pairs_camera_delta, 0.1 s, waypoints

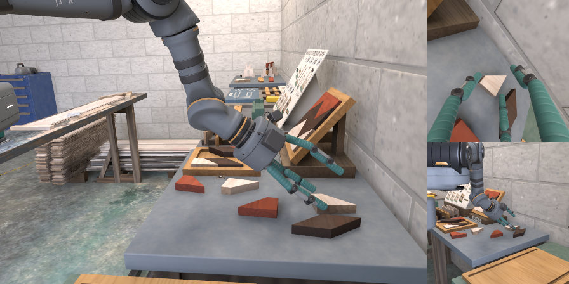R 231 96 675, 83 55 13, 56 -79 -25, 80. Base. Camera 338, -4 -96 -28

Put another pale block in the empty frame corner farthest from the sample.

position x=+0 y=+4 z=+2 rotation rx=+0.1 ry=+0.1 rz=-0.3 grip=-19 | base forward=+0 left=+0 turn_left=+0.0
